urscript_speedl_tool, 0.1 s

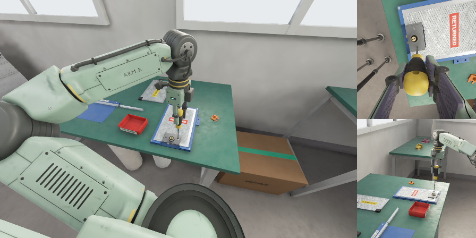R 0 341 331, 0 100 0, 40 0 92, 31. Base. Head 13 47. Camera 530, 0 73 68, 100 0 0

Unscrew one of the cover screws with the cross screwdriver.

speedl(in_tool([-0.010, 0.007, 0.000, 0.01, 0.00, -2.15]), a=5)
rq_move(209)
set_base([0.000, 0.000, 0.00])
set_head([0.00, 0.00])
